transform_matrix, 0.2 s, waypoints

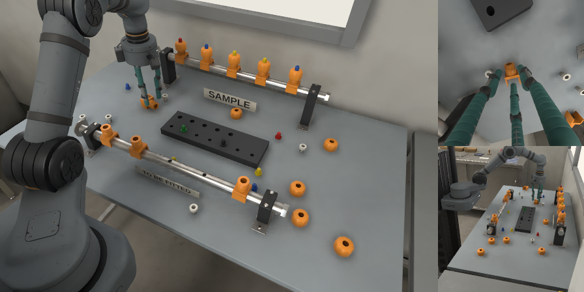R 604 206 47, 0 1 -100, -96 -26 0, 44. Base. Camera -3 -333 600, 64 30 -71, 43 -90 1
matrix: 0.265 -0.964 0.001 0.604 -0.964 -0.265 0.008 0.206 -0.008 -0.003 -1.000 0.047; gripper: 0.044
base: 0.000 0.000 0.000

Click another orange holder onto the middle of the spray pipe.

matrix: 0.091 -0.996 0.003 0.604 -0.995 -0.091 0.027 0.206 -0.027 -0.005 -1.000 0.074
